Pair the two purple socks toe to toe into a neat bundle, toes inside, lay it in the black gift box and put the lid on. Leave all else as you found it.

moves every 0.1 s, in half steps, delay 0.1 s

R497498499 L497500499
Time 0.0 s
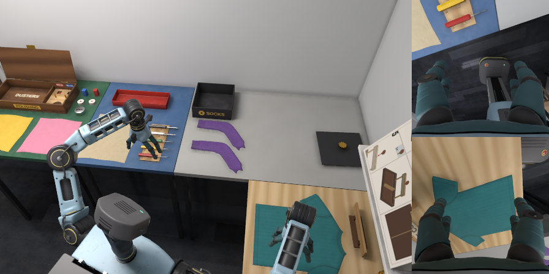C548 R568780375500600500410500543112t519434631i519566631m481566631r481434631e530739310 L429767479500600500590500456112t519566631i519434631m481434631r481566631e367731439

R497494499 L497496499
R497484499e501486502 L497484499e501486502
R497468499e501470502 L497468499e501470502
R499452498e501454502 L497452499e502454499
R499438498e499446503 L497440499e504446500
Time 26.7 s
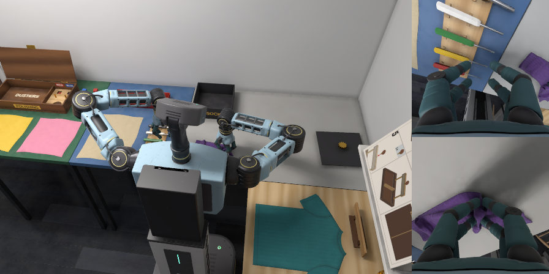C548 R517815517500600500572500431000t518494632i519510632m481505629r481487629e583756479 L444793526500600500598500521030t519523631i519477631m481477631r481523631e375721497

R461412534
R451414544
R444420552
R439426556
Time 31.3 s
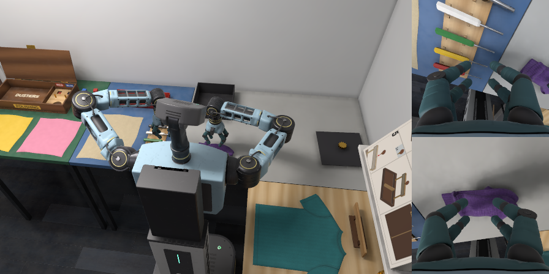C548 R505804522500600500595500468041t518472631i519528631m481528631r481472631e574752488 L444793526500600500598500521030t519523631i519477631m481477631r481523631e375721497

hold
R500500500500500500500
hold
hold
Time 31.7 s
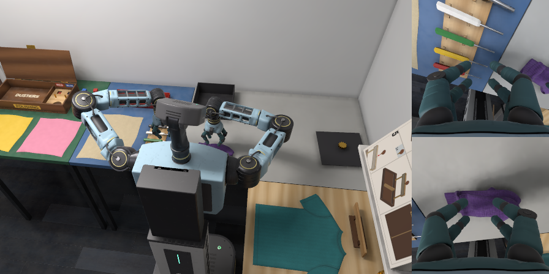C548 R504804523500600500595500470041t518472631i519528631m481528631r481472631e572752489 L444793526500600500598500521030t519523631i519477631m481477631r481523631e375721497

hold
R504514491500496500500
R509532486500494500500
R511544486500494500500
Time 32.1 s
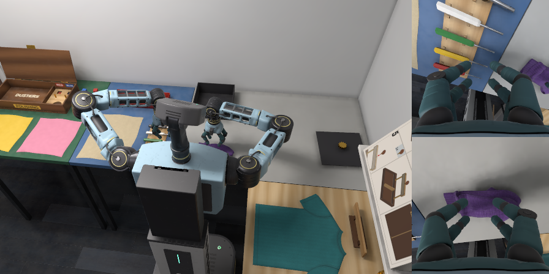C548 R504806522500600500596500471041t518472631i519528631m481528631r481472631e572752489 L444793526500600500598500521030t519523631i519477631m481477631r481523631e375721497

R511548486500494500500
R506548490
R503542494
R503528496
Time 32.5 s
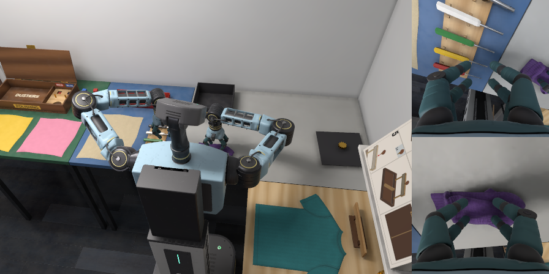C548 R505814521500600500597500474041t518472631i519528631m481528631r481472631e574756488 L444793526500600500598500521030t519523631i519477631m481477631r481523631e375721497

R501514497
hold
hold
hold
Rt500504500i500496500m500496500r500505500
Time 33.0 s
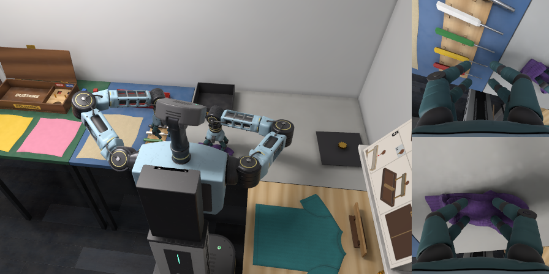C548 R505816520500600500597500474040t518472631i519528631m481527631r481472631e574757487 L444793526500600500598500521030t519523631i519477631m481477631r481523631e375721497

hold
Rt500505500
Rt500504500i500496500m500496500r500505500
Rt500504500i500496500
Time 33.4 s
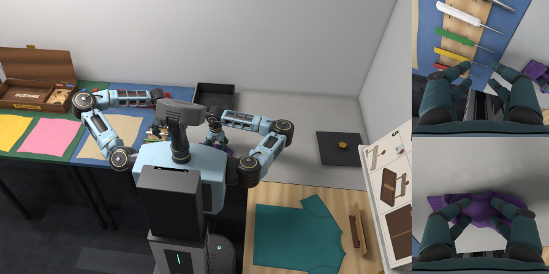C548 R506816520501600500597499474033t518476631i519525631m481525631r481476631e574757487 L444793526500600500598500521030t519523631i519477631m481477631r481523631e375721497

Rt500504500m500496500r500505500
Rt500504500i500496500r500505500
Rt500504500m500496500r500505500
Rt500504500i500496500r500505500
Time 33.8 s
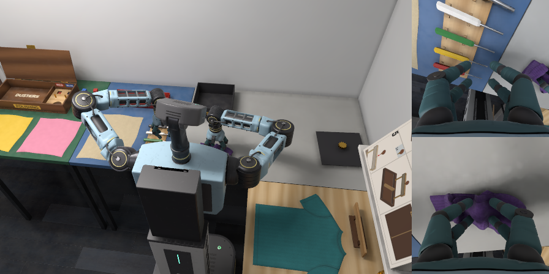C548 R506816520500600500597499474025t518481631i519522631m481523630r481480631e574757487 L444793526500600500598500521030t519523631i519477631m481477631r481523631e375721497

Rt500504500i500501500m500501500r500505500
Rt500504501m500502501r500505500
Rt500504501r500506500
Rt500505500r500506500
Rt500506499r500506499
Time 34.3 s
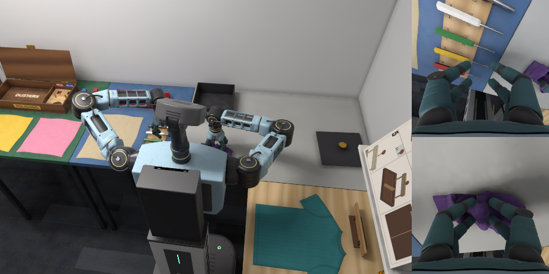C548 R505816520500600500597500474021t518486632i519522630m481523631r481485632e574757487 L444793526500600500598500521030t519523631i519477631m481477631r481523631e375721497

Rt500507499i500501500r500507499
Rr500507499
Rt500505500
Rt500505500i500501501r500506500
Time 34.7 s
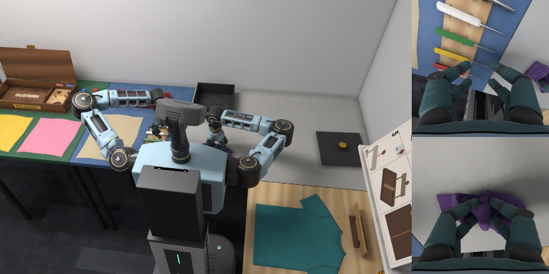C548 R505816520500600500597500474015t518492631i519523630m481523631r481490632e574757487 L443793526500600500598500521030t519523631i519477631m481477631r481523631e375721497

Rt500505500i500501501r500506500
Rt500505500r500507499
Rr500508499
Rt500511494i500482495m500482495r500519490
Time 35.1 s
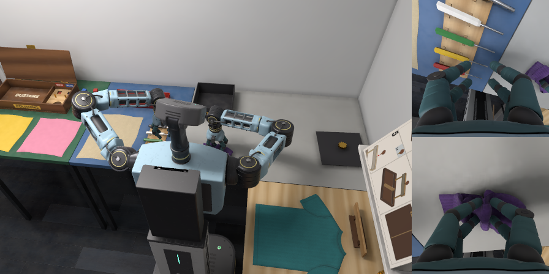C548 R505816520500600500597500474012t518497632i519524631m481524631r481493632e574757487 L443793526500600500598500521030t519523631i519477631m481477631r481523631e375721497

Rt501521485i500465484m500465483r500533476
Rt501528478i500455472m500454471r500540462
R501492497t500526480i500457473m500456472r500538465
R499470498t500525481m500457473
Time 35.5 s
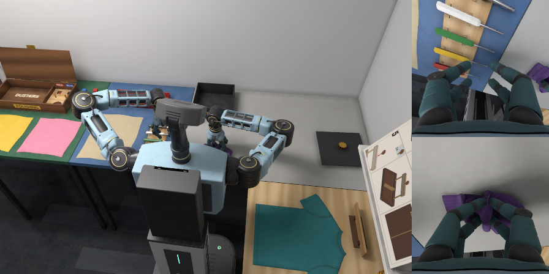C548 R506816520500600500597500474003t519501629i519521630m481521630r481499630e574757487 L444793526500600500598500521030t519523631i519477631m481477631r481523631e375721497

R499444498
R499422498
R501410497
R501404497
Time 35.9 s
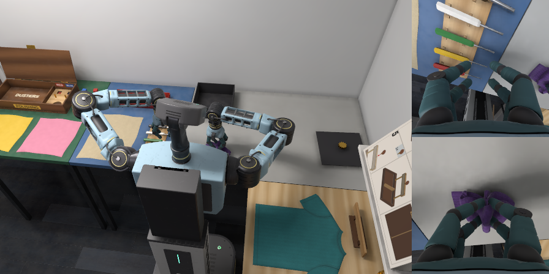C548 R505809520500600500597500474003t518501629i519520630m481520630r481499630e574754487 L444793526500600500598500521030t519523631i519477631m481477631r481523631e375721497

R507402501
R515402503
R536408508
R559416514
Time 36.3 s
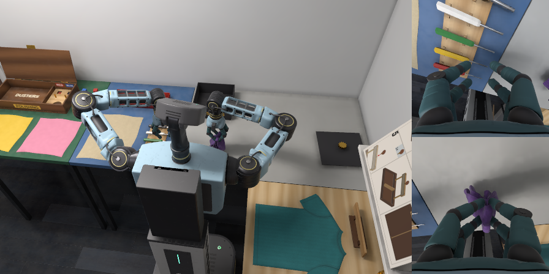C548 R506793521500600500597500474003t518501629i519520630m481520630r481499630e575748488 L444793526500600500598500521030t519523631i519477631m481477631r481523631e375721497

R581430521
R597446526
R594460525
R582472523
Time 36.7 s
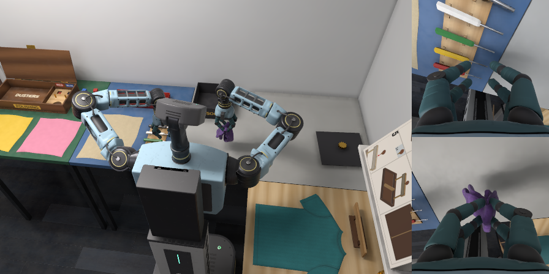C548 R518780524500600500597500474003t518501629i519520630m481520630r481499630e580743483 L444793526500600500598500521030t519523631i519477631m481477631r481523631e375721497

R557480515
hold
hold
R504498498
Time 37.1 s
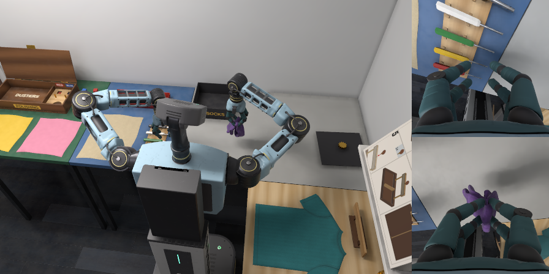C548 R529776527500600500597500474003t518501629i519520630m481520630r481499630e584742479 L444793526500600500598500521030t519523631i519477631m481477631r481523631e375721497

hold
R501500497
hold
B500500501
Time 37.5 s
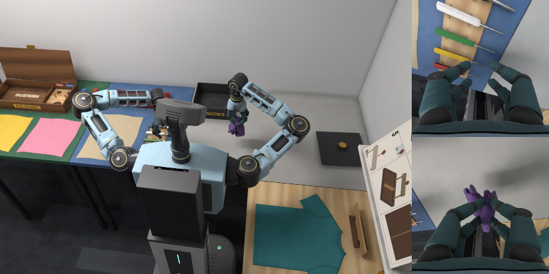C548 R529776528500600500597500474003t518501629i519520630m481520630r481499630e584742478 L444793526500600500598500521030t519523631i519477631m481477631r481523631e375721497

B500500503
B499501506
B499501508
B499501510
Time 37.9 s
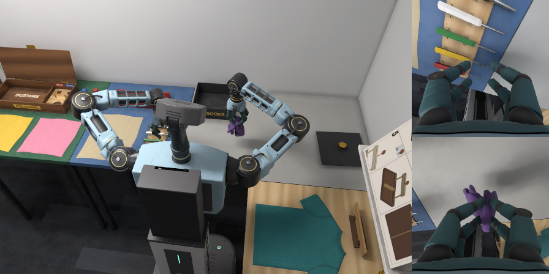C548 R529776528500600500597500475003t518501629i519520630m481520630r481499630e584742479 L443793526500600500598500522030t519523631i519477631m481477631r481523631e374721496

B499502512
B499502513
B499502515
B499502516
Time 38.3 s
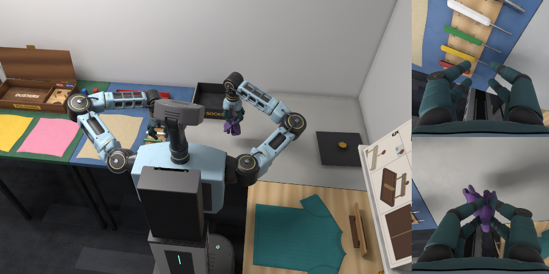C548 R524776529500600500598500478003t518501629i519520630m481520630r481499630e581742483 L438793524500600500597500525030t519523631i519477631m481477631r481523631e371721492

B498502517
B498502517
B498502517
B499502516
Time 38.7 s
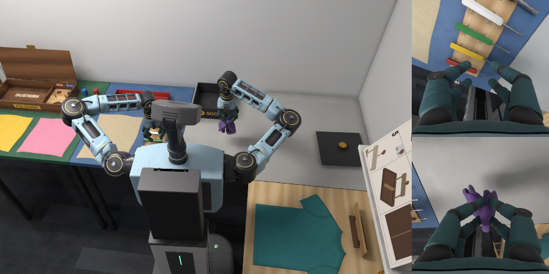C548 R518776531500600500599500483003t519501629i519520630m481520630r481499630e577742488 L432793522500600500595500530030t519523631i519477631m481477631r481523631e366721486

B499502515
B499502514
B499502512
B499501510
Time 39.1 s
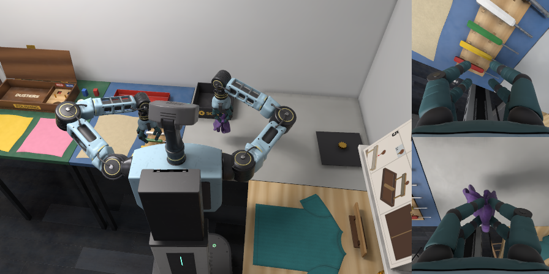C548 R512776533500600500599500488003t519501629i519520630m481520630r481499630e573742492 L427793519500600500594500534030t519523631i519477631m481477631r481523631e363721481

B499501509
B499501507
hold
B500500501
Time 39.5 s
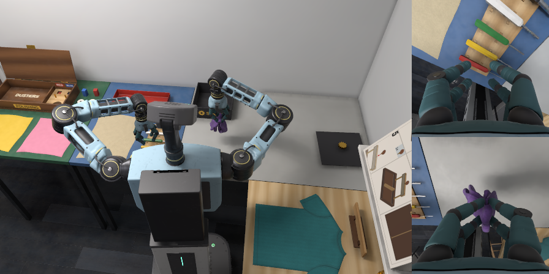C548 R508776534500600500600500490003t519501629i519520630m481520630r481499630e570742494 L424793518500600500593500537030t519523631i519477631m481477631r481523631e361721478

B500500502
B500501504
B500501507
B499501509
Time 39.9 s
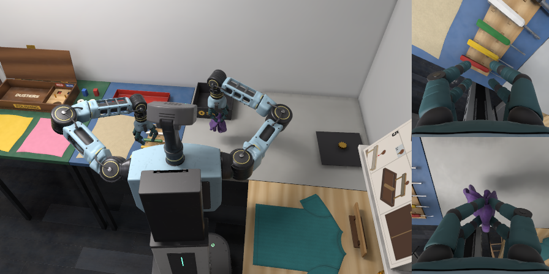C548 R507776534500600500600500491003t519501629i519520630m481520630r481499630e570742495 L423793517500600500593500537030t519523631i519477631m481477631r481523631e360721477

B499501511
B499502513
B499502515
B498502515
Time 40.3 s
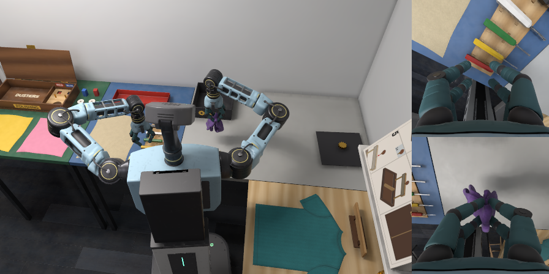C548 R503776535500600500600500494003t519501629i519520630m481520630r481499630e567742498 L419793515500600500591500540030t519523631i519477631m481477631r481523631e358721473

B498502516
B498502517
B499502517
B499502516
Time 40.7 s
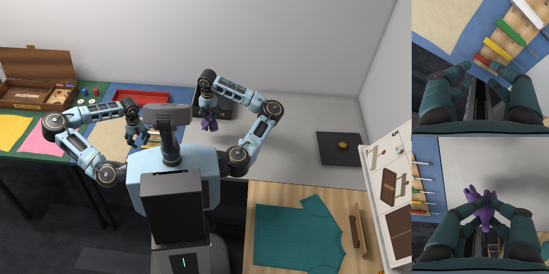C548 R496776535500600500600500499003t519501629i519520630m481520630r481499630e562742502 L414793512500600500589500545030t519523631i519477631m481477631r481523631e354721466

B499502515
B498502513
B499502512
B499501510
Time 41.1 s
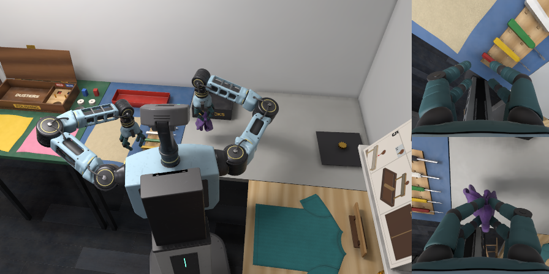C548 R490776536500600500600500504003t519501629i519520630m481520630r481499630e557742505 L409793509500600500587500549030t519523631i519477631m481477631r481523631e352721461

B499501508
B499501505
hold
B500500501
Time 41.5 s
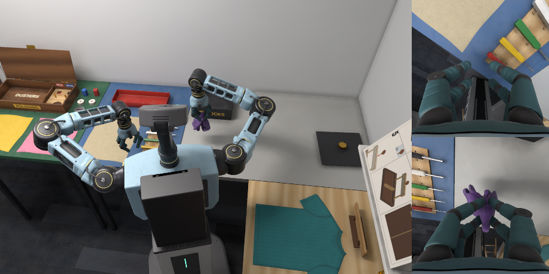C548 R487776536500600500600500506003t519501629i519520630m481520630r481499630e555742507 L406793507500600500586500551030t519523631i519477631m481477631r481523631e350721457

B500500503
B500500505
B500501508
B499502510
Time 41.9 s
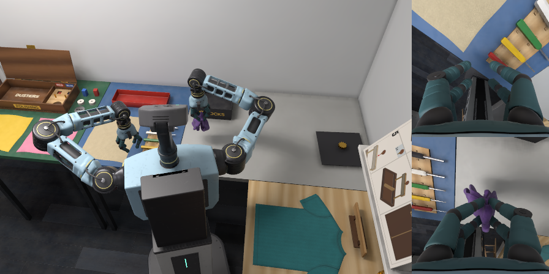C548 R486776536500600500600500507003t519501629i519520630m481520630r481499630e554742508 L406793506500600500586500552030t519523631i519477631m481477631r481523631e350721456

B499502512
B499501513
B498502515
B498502516
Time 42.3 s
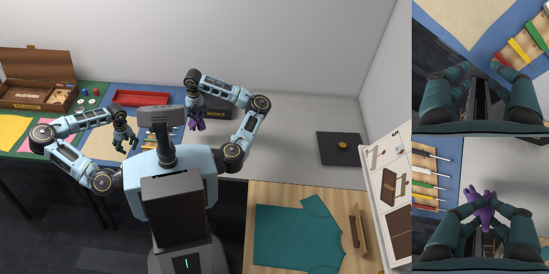C548 R481776536500600500599500510003t519501629i519520630m481520630r481499630e550742510 L402793504500600500584500555030t519523631i519477631m481477631r481523631e348721452

B499502517
B499502517
B498502516
B498502516
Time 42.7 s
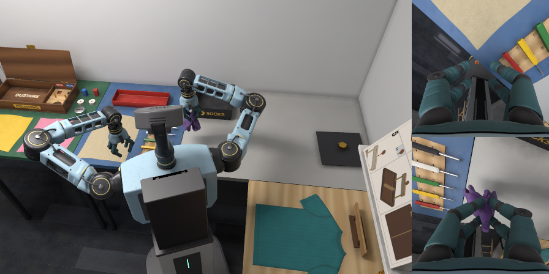C548 R475776536500600500599500515002t519501629i519520630m481520630r481499630e545742514 L397793499500600500581500559030t519523631i519477631m481477631r481523631e346721445

B499502515
B499502514
B499502512
B499501510
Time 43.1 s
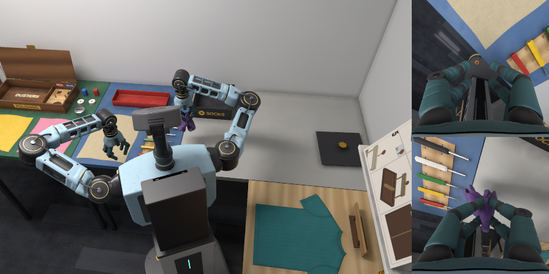C548 R469776535500600500598500520002t519501629i519520630m481520630r481499630e540742516 L393793495500600500578500563030t519523631i519477631m481477631r481523631e344721439

B499501507
B499501505
Ri500459474
B500500501
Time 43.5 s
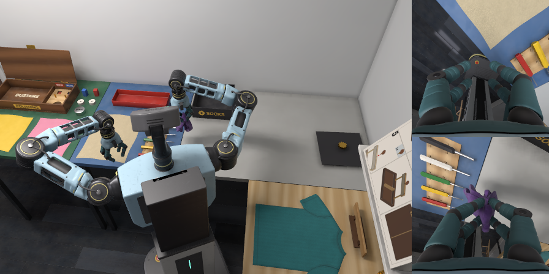C548 R465776535500600500597500522002t519501629i519520630m481520630r481499630e537742518 L391793493500600500577500564030t519523631i519477631m481477631r481523631e343721435

B500500501
B500500502
hold
hold
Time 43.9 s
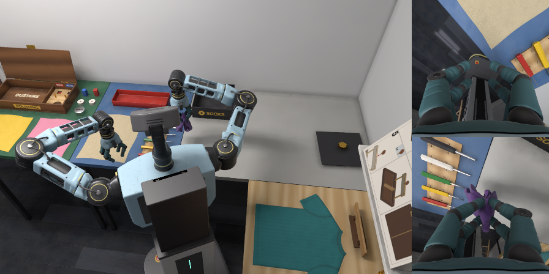C548 R465776535500600500597500523002t519501629i519520630m481520630r481499630e536742518 L390793493500600500576500565030t519523631i519477631m481477631r481523631e343721435

hold
R518500518503502501500e511488494
R538500539504506500500e529486487
R562498567507512501500e536486483
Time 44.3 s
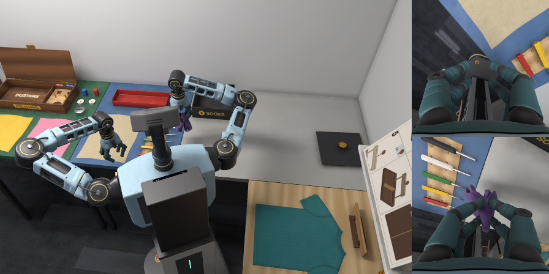C548 R465776536500600500597500523002t519501629i519520630m481520630r481499630e537742518 L390793493500600500576500565030t519523631i519477631m481477631r481523631e343721434

R578498586507516501500
R589498598509518500500
R594498602510518502500
R595498604512518501500
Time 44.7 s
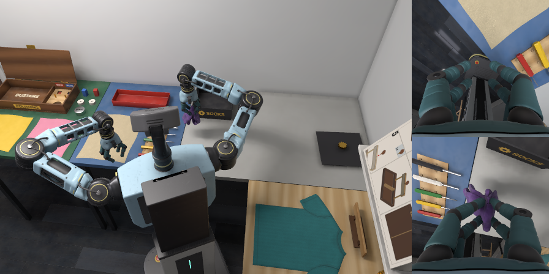C548 R477776549500600503599500515002t519501629i519520630m481520630r481499630e543741515 L390793493500600500576500565030t519523631i519477631m481477631r481523631e343721434

R594500602511518499500
R594500602511518499500
R595500604511518499500
R595500604512520498500
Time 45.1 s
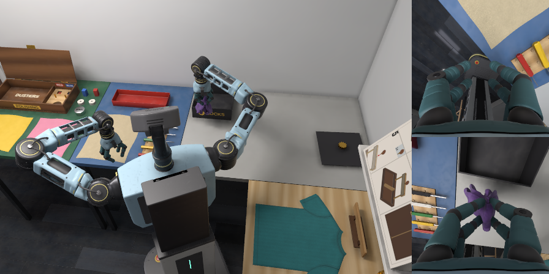C548 R492776566500600509600500504003t519501629i519520630m481520630r481499630e547742513 L390793493500600500576500565030t519523631i519477631m481477631r481523631e343721434

R595498604513520500500
R594498602513520500500
R589498598511518499500
R575498583511514499500
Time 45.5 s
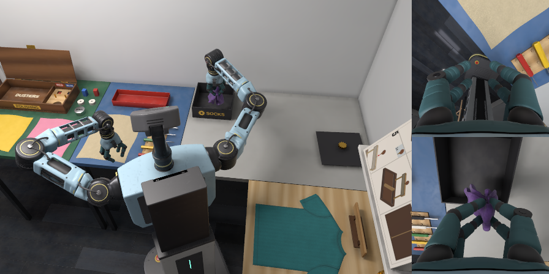C548 R508776584501599514600500493003t519501629i519520630m481520630r481499630e546742513 L390793493500600500576500565030t519523631i519477631m481477631r481523631e343721434

R557498563508512498500
R535498538
R516498519
R505498506504502500500
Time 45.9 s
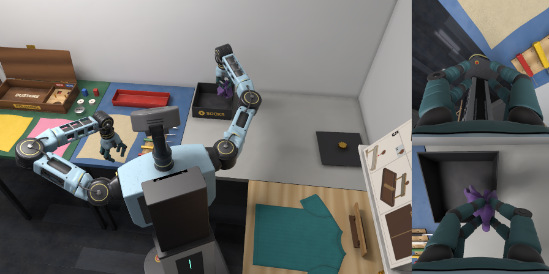C548 R518777596502598517599500486003t518501629i519520630m481520630r481499630e541741516 L390793493500600500576500565030t519523631i519477631m481477631r481523631e343721434

hold
hold
R499498498
hold
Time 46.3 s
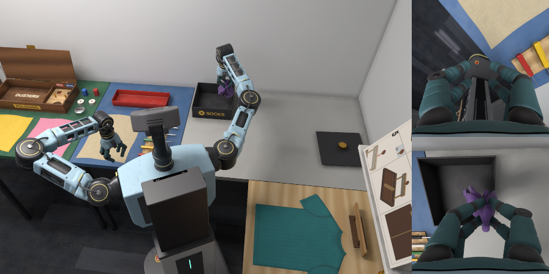C548 R519777598502598519599501485003t518501629i519520630m481520630r481499630e541741516 L390793493500600500576500565030t519523631i519477631m481477631r481523631e343721434

hold
hold
hold
hold
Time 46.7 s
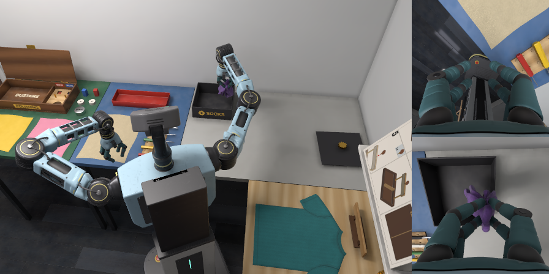C548 R519777598502598519599501485003t518501629i519520630m481520630r481499630e541741516 L390793493500600500576500565030t519523631i519477631m481477631r481523631e343721434

hold
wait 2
R500522500502500499500
R497548504
R497576506504498498500
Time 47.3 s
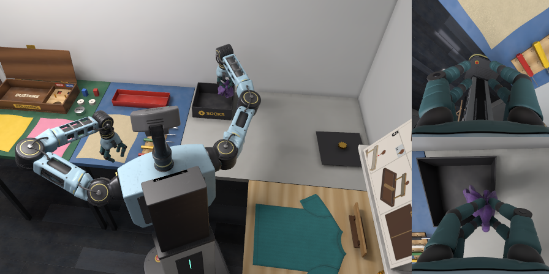C548 R519778598503598519599500485003t518501629i519520630m481520630r481499630e541741516 L390793493500600500576500565030t519523631i519477631m481477631r481523631e343721434

R493588508504498500500
R481588507504498500500
R465580507504500500500
R452568507
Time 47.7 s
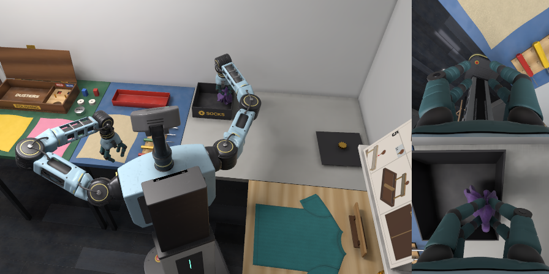C548 R517792600503598521599500487003t518501629i519520630m481520630r481499630e542746516 L390793493500600500576500565030t519523631i519477631m481477631r481523631e343721434

R445560506
R442552505
R442546505
R444540504
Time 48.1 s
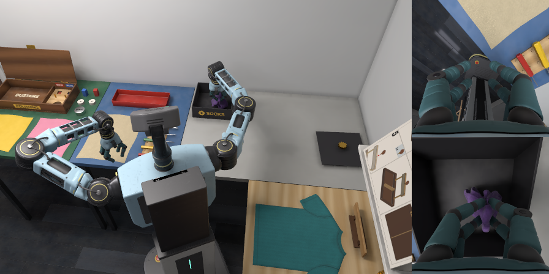C548 R508803601503598522599500486003t518501629i519520630m481520630r481499630e537750518 L390793493500600500576500565030t519523631i519477631m481477631r481523631e343721434

R444538504
R448538504
R453534504
R469522500
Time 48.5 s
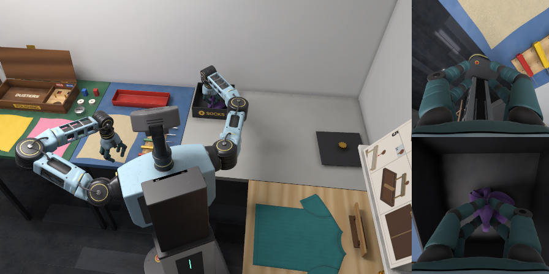C548 R499810603503597522599500486003t518501629i519520630m481520630r481499630e530753520 L390793493500600500576500565030t519523631i519477631m481477631r481523631e343721434

R484510499
R495502498
hold
hold
hold
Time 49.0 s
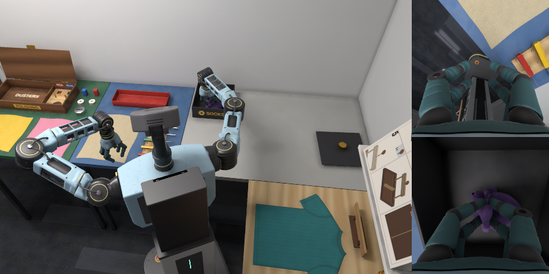C548 R496812603503597522599500486003t518501629i519520630m481520630r481499630e526754521 L390793493500600500576500565030t519523631i519477631m481477631r481523631e343721434

hold
Rt500521484i500462478m500462477r500533471
R501498497t500501496i500479491m500479491r500512490
R501496497t500477502i500502500m500502500r500482500
R501492497t500470502i500512501m500511501r500471501
R501476497t500469501i500517502m500514501r500469500
R501454497t500483500i500513502m500515501r500476500
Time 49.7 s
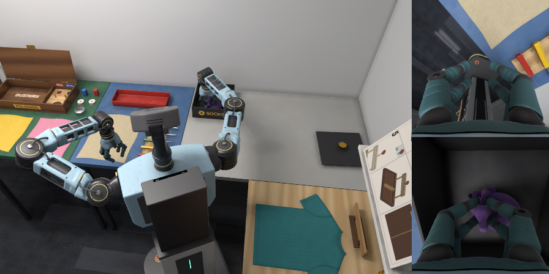C548 R496811603503597522599500486020t518484631i519520629m481521630r481486630e526754521 L390793493500600500576500565030t519523631i519477631m481477631r481523631e343721434

R501428497t500495500i500505501m500506501r500491500
R500406496i500501500m500501500r500499500
R501396497t500502500r500503500
R501394497
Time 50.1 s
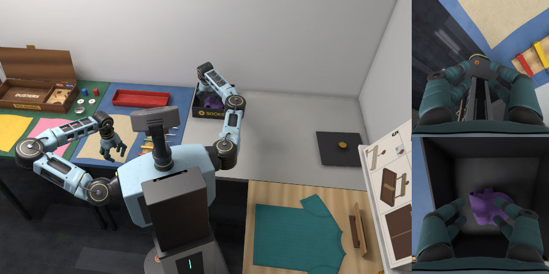C548 R496802603503597522599500486048t518468631i519532631m481533631r481466631e527750521 L390793493500600500576500565030t519523631i519477631m481477631r481523631e343721434

R499410498
R498430496
R498456496
R501476497
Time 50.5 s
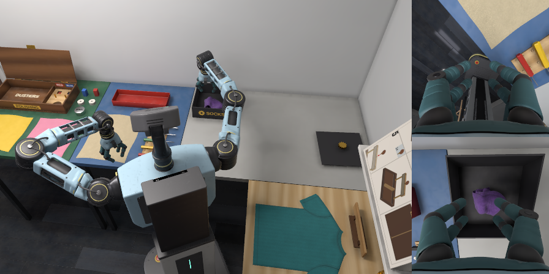C548 R496786603503597522599500486047t518469631i519531631m481532631r481468631e525744521 L390793493500600500576500565030t519523631i519477631m481477631r481523631e343721434

hold
hold
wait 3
R500500496
R499500494
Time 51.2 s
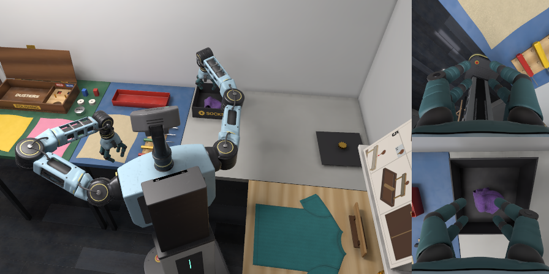C548 R496783603503597522599500486047t518469631i519531631m481532631r481468631e524742521 L390793493500600500576500565030t519523631i519477631m481477631r481523631e343721434

hold
hold
hold
R524502485t500497500i500503500m500502500r500498500
